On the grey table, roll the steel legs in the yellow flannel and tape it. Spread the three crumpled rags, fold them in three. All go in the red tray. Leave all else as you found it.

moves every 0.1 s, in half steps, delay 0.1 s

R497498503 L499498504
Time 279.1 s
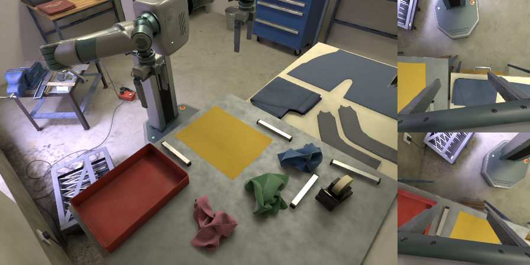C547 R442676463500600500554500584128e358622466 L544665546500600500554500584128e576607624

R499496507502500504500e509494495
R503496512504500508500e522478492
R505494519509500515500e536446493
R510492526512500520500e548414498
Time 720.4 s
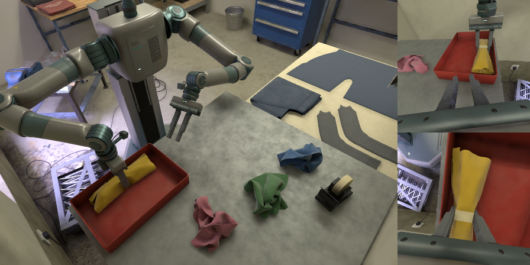C547 R409720387501600500572500431043e328634404 L460699422461555426412500547030e542687531

hold
R500494503
hold
hold
hold
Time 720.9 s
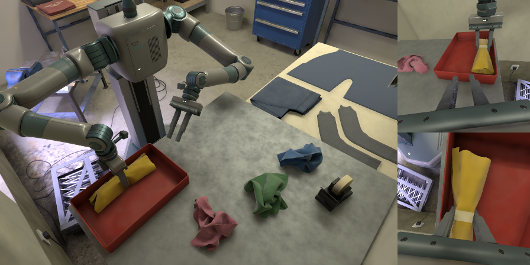C547 R409720387501600500572500431043e328634404 L460699422461555426412500547030e542687531

hold
R500496503500500500509
R500500503
R497504503500500500510
R497506503500500500503
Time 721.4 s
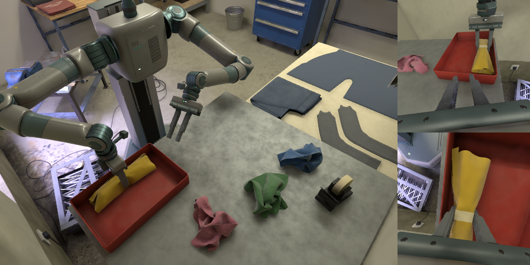C547 R409720387501600500572500431043e328634404 L460698422461555426412500547030e542687531

R497506503500500500508
R499506502
R502502501500500500503
hold
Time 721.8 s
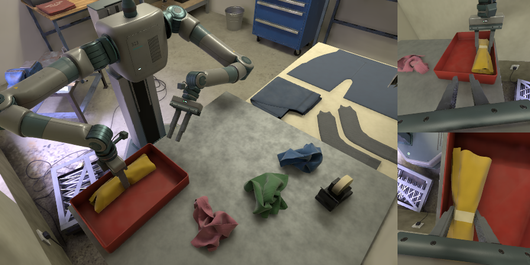C547 R409721387501600500572499431054e328634404 L460699422461555426412500547030e542687531

R502496501
hold
hold
R500494503
R500488503
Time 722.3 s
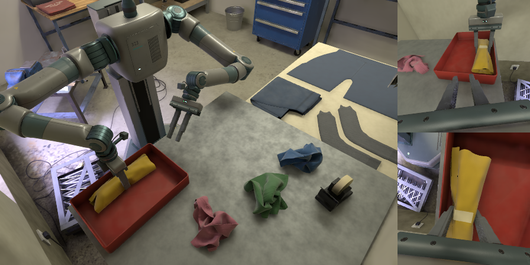C547 R409721386501600500572500431054e328634404 L460699422461555426412500547030e542687531

R500478503
R500468503
R500456503
R500446503
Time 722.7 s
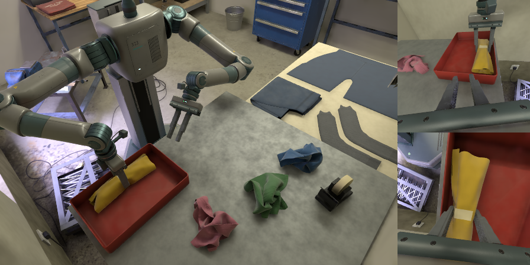C547 R410717386501600500572499431054e327633405 L460699422461555426412500547030e542687531

R500436503
R502430501
R503424500
R503426500e510472500
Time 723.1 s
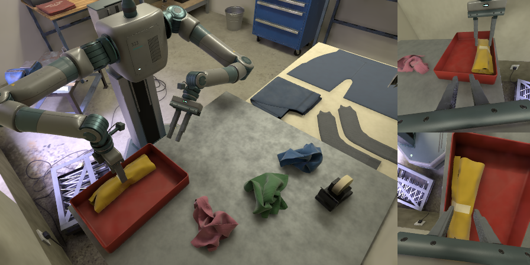C547 R410707386501600500572499431054e326632405 L460699422461555426412500547030e542687531

R506432499
R506444499
R504462498
hold
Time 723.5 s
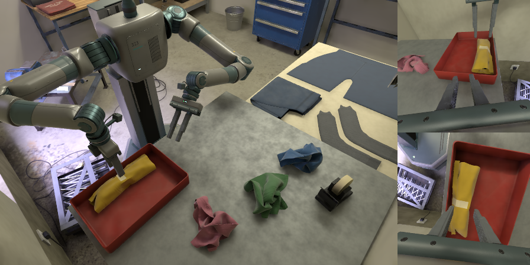C547 R411696386501600500572499431054e327627406 L460699422461555426412500547030e542687531

hold
hold
hold
R510496503499496502500 L509498502501504496500
R523494500497490500497 L519500502500510490500
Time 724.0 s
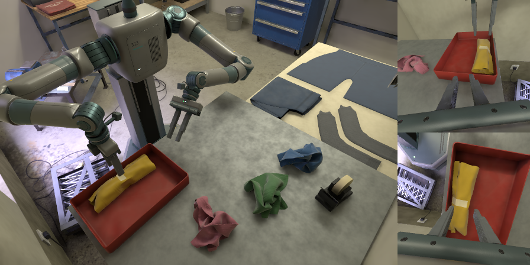C547 R411696385501600500572499431054e327627406 L460699422461555426412500547030e542687531

R541490497496482499500 L534500499503518484500
R555488493494474498500 L544500499503524477500
R563488492493470497500 L552498499506526474500
R566488491493470497497 L554498500504528473500
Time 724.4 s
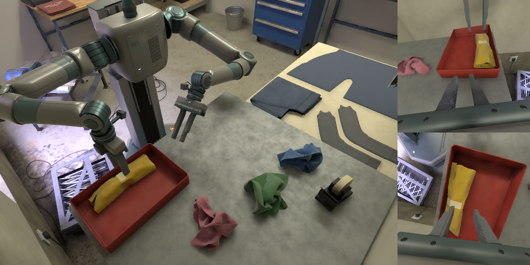C547 R417694384501600498579498439051e332625404 L466699422459560431417508556030e545681532

R567486493493470497500 L554500500504528473500
R566484494493470497500 L554498500504530473500
R566486494493470497500 L554498500505530471500
R566486491493470497496e557476489 L555498498504528473500
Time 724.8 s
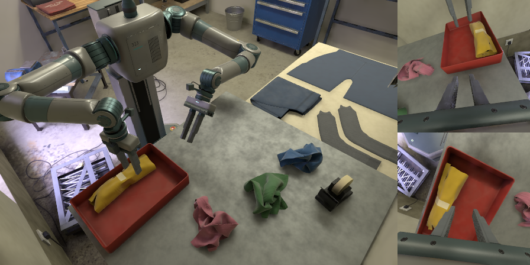C547 R428693382503600494589494454048e341622401 L475699421459568439430519569030e549670532

R566486491493470497500e557482489 L555498498504528473500
R566484491493470497500e559482491 L555500498504528473500
R567486493493470497500e559488491 L557500499505528471500
R567486493493470497496 L557500499505528471500
